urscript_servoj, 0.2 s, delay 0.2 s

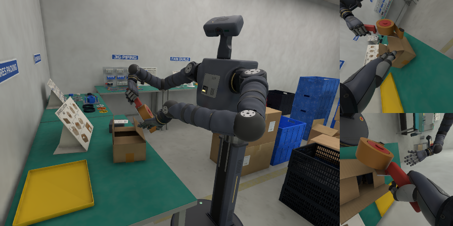R joints 24 63 -9 114 93 -80 -92, 487 -311 324, 61 -1 -79, -28 93 -23, 0, tips 37 62 103, 20 38 75, 5 37 73, -10 38 58, -22 37 55. L joints 69 42 -86 116 70 -44 -27, 462 24 223, 33 -6 -94, 8 100 -4, 29, tips 56 -104 74, 26 -143 97, 4 -153 102, -18 -145 97, -39 -120 88. Torso joints 816. Base. Camera 773 795 625, -45 -84 -30, -89 45 5
servoj([0.4161, 1.1059, -0.1539, 1.9936, 1.6310, -1.3982, -1.6040]) # right
rq_move(255) # right
set_thumb([0.037, 0.062, 0.103]) # right
set_index([0.020, 0.038, 0.075]) # right
set_middle([0.005, 0.037, 0.073]) # right
set_ring([-0.010, 0.038, 0.058]) # right
set_little([-0.022, 0.037, 0.055]) # right
servoj([1.2110, 0.7339, -1.5013, 2.0160, 1.2249, -0.7753, -0.4707]) # left
rq_move(178) # left
set_thumb([0.056, -0.104, 0.074]) # left
set_index([0.026, -0.143, 0.097]) # left
set_middle([0.004, -0.153, 0.102]) # left
set_ring([-0.018, -0.145, 0.097]) # left
set_little([-0.039, -0.120, 0.088]) # left
set_torso([0.816])
set_base([0.000, 0.000, 0.0000])

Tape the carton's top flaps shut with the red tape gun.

servoj([0.1166, 1.2780, 0.2657, 2.0379, 1.7226, -1.4485, -1.8400]) # right
set_thumb([0.034, 0.073, 0.097]) # right
set_index([0.021, 0.045, 0.052]) # right
set_middle([0.006, 0.041, 0.052]) # right
servoj([1.0765, 0.6166, -1.4257, 2.0120, 0.7963, -0.7981, -0.0262]) # left
set_index([0.027, -0.143, 0.098]) # left
set_little([-0.040, -0.123, 0.085]) # left
set_base([0.000, 0.000, 0.0002])
